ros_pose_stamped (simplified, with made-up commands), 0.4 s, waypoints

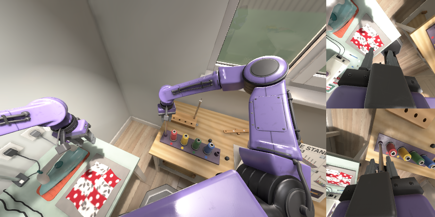R 489 -165 230, 0 0 -100, -19 -98 0, 32. L 420 228 330, 0 0 -100, -9 -100 0, 40. Base. Camera 124 -24 782, 62 -21 -76, -31 -95 0
right_pose: {position: {x: 0.4889, y: -0.1647, z: 0.2298}, orientation: {x: 0.995, y: -0.096, z: -0.001, w: 0.000}}
right_gripper: {position: 0.0320}
left_pose: {position: {x: 0.4200, y: 0.2278, z: 0.3300}, orientation: {x: -0.999, y: 0.044, z: -0.002, w: 0.000}}
left_gripper: {position: 0.0399}
base: {forward: 0.0000, left: 0.0000, turn_left: 0.000}

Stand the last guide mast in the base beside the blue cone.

right_pose: {position: {x: 0.4880, y: -0.1644, z: 0.2436}, orientation: {x: 0.995, y: -0.095, z: -0.001, w: 0.000}}
left_pose: {position: {x: 0.4199, y: 0.2278, z: 0.3300}, orientation: {x: -0.999, y: 0.044, z: -0.002, w: 0.000}}
